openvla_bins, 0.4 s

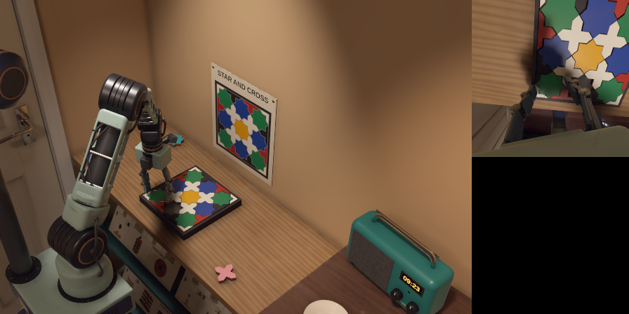R -254 110 1780, 0 78 62, 90 28 -35, 71. Base. Camera 1241, 0 -78 -62

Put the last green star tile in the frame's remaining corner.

120 113 124 128 128 128 130 128 128 128
